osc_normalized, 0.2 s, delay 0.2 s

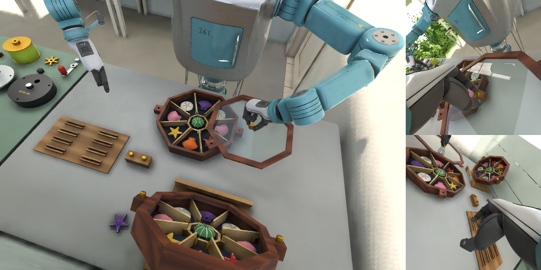R 466 -306 131, 0 0 -100, 71 71 0, 33, tips 15 13 125, 15 80 125, 6 43 74. L 453 206 95, 0 0 -100, 54 84 0, 6, tips 15 -30 124, 16 -57 125, 7 -45 63. Base. Camera 885 115 629, -54 -8 -84, -26 96 7

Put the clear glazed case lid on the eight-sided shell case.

[0.000, 0.000, 0.000, 0.000, 0.000, 0.000, 0.31, 0.000, 0.000, 0.000, 0.000, 0.000, 0.000, 0.000, 0.000, 0.000, -0.011, -0.209, -0.001, 0.003, 0.004, -0.215, 1.00, 0.000, 0.000, 0.000, 0.000, 0.000, 0.000, 0.000, 0.000, 0.000, 0.000, 0.000, 0.000]
